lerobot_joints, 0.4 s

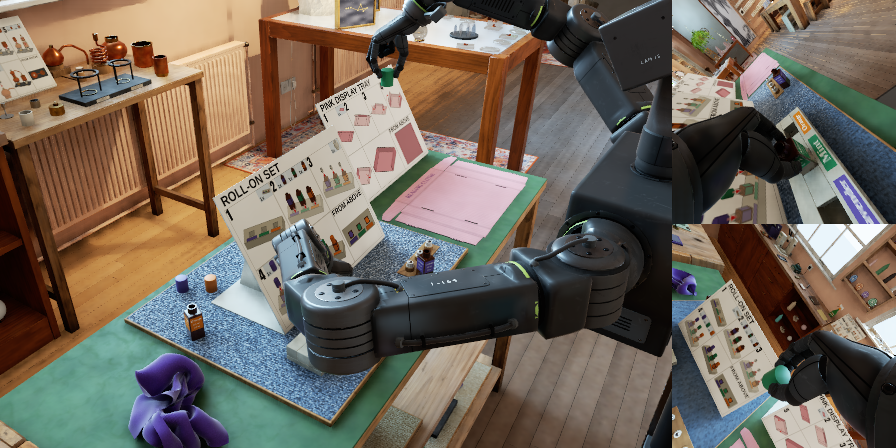R joints 126 34 -99 74 108 -72 12, 595 -140 1303, 0 -1 -100, 87 50 0, 18, tips 13 23 104, 20 54 105, 5 54 104, -9 36 47, -18 35 42. L joints 85 53 -100 97 117 -52 -56, 493 161 955, 0 0 -100, -5 100 0, 14, tips 14 -20 105, 13 -56 106, 5 -38 53, -9 -36 47, -18 -35 43. Torso joints 765. Base. Camera -43 885 1678, 51 -68 -52, -80 -60 0
{"right_j1.pos": 125.6, "right_j2.pos": 34.4, "right_j3.pos": -99.3, "right_j4.pos": 74.3, "right_j5.pos": 107.8, "right_j6.pos": -72.3, "right_j7.pos": 11.9, "right_grip.pos": 22, "right_thumb_x.pos": 12.9, "right_thumb_y.pos": 23.4, "right_thumb_z.pos": 104.3, "right_index_x.pos": 20.2, "right_index_y.pos": 54.5, "right_index_z.pos": 105.1, "right_middle_x.pos": 4.7, "right_middle_y.pos": 53.8, "right_middle_z.pos": 104.5, "right_ring_x.pos": -8.9, "right_ring_y.pos": 35.9, "right_ring_z.pos": 46.8, "right_little_x.pos": -18.4, "right_little_y.pos": 35.3, "right_little_z.pos": 42.4, "left_j1.pos": 85.4, "left_j2.pos": 52.9, "left_j3.pos": -100.2, "left_j4.pos": 96.9, "left_j5.pos": 116.5, "left_j6.pos": -51.7, "left_j7.pos": -56.3, "left_grip.pos": 17, "left_thumb_x.pos": 14.3, "left_thumb_y.pos": -20.3, "left_thumb_z.pos": 104.6, "left_index_x.pos": 13.3, "left_index_y.pos": -55.5, "left_index_z.pos": 105.8, "left_middle_x.pos": 5.4, "left_middle_y.pos": -37.8, "left_middle_z.pos": 52.7, "left_ring_x.pos": -8.7, "left_ring_y.pos": -35.9, "left_ring_z.pos": 46.6, "left_little_x.pos": -18.3, "left_little_y.pos": -34.8, "left_little_z.pos": 42.7, "t1.pos": 764.9, "forward.pos": 0.0, "left.pos": 0.0, "turn_left.pos": 0.0}

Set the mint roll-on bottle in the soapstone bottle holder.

{"right_j1.pos": 125.6, "right_j2.pos": 34.4, "right_j3.pos": -99.3, "right_j4.pos": 74.3, "right_j5.pos": 107.8, "right_j6.pos": -72.3, "right_j7.pos": 11.9, "right_grip.pos": 4, "right_thumb_x.pos": 14.2, "right_thumb_y.pos": 37.2, "right_thumb_z.pos": 100.4, "right_index_x.pos": 18.7, "right_index_y.pos": 45.7, "right_index_z.pos": 102.2, "right_middle_x.pos": 5.0, "right_middle_y.pos": 49.3, "right_middle_z.pos": 102.8, "right_ring_x.pos": -8.7, "right_ring_y.pos": 35.8, "right_ring_z.pos": 47.0, "right_little_x.pos": -18.0, "right_little_y.pos": 35.3, "right_little_z.pos": 42.2, "left_j1.pos": 84.0, "left_j2.pos": 52.5, "left_j3.pos": -100.2, "left_j4.pos": 96.2, "left_j5.pos": 116.1, "left_j6.pos": -50.8, "left_j7.pos": -57.1, "left_grip.pos": 0, "left_thumb_x.pos": 15.3, "left_thumb_y.pos": -35.2, "left_thumb_z.pos": 100.6, "left_index_x.pos": 15.4, "left_index_y.pos": -39.6, "left_index_z.pos": 100.7, "left_middle_x.pos": 5.4, "left_middle_y.pos": -37.4, "left_middle_z.pos": 53.0, "left_ring_x.pos": -9.0, "left_ring_y.pos": -35.3, "left_ring_z.pos": 47.1, "left_little_x.pos": -17.7, "left_little_y.pos": -34.0, "left_little_z.pos": 43.4, "t1.pos": 764.9, "forward.pos": 0.0, "left.pos": 0.1, "turn_left.pos": 0.0}
